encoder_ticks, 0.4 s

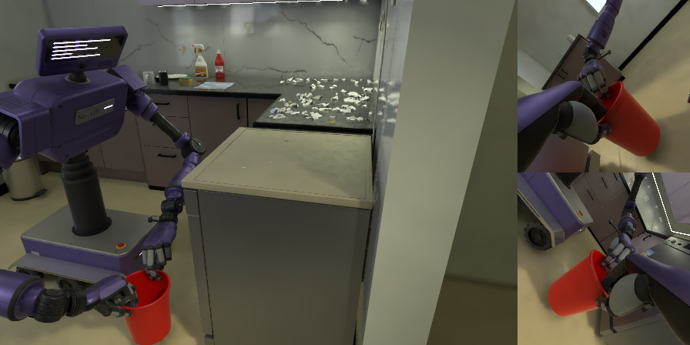R joints 0 47 0 98 105 -62 -111, 564 -471 267, 36 27 -89, 0 96 29, 0, tips 26 73 216, 41 95 219, 11 97 219, -17 74 98, -39 73 89. L joints 63 15 -95 91 27 -14 7, 567 -251 265, 21 -41 -89, -1 91 -42, 0, tips 26 -72 217, 41 -94 219, 12 -97 219, -17 -73 98, -38 -73 89. Torso joints 130. Camera 1383 -1312 1347, -26 87 -42, 96 27 -2
2053,2582,2050,3166,3238,1345,785,0,26,73,216,41,95,219,11,97,219,-17,74,98,-39,73,89,2765,2217,970,3079,2352,1885,2127,0,26,-72,217,41,-94,219,12,-97,219,-17,-73,98,-38,-73,89,130

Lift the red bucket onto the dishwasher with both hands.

2051,2651,2084,3260,3270,1325,874,0,29,94,208,38,83,214,10,86,214,-18,76,98,-38,73,89,2769,2255,1038,3226,2331,1747,2166,0,29,-95,208,39,-82,214,10,-83,213,-17,-75,98,-38,-73,89,130
